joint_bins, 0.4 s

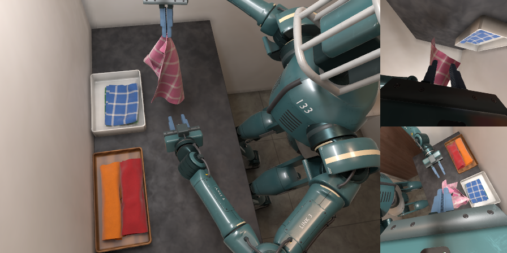R joints 97 45 -50 86 116 -106 -20, 450 -187 445, 5 57 -82, 98 -20 -8, 2. L joints 91 40 -103 109 -48 21 128, 439 -38 204, 7 -90 -44, 100 7 1, 31. Torso joints 325. Camera 511 372 1063, -12 -40 -91, -99 15 6

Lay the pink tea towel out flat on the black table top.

132 129 121 129 132 132 93 0 117 127 140 124 134 134 117 71 128
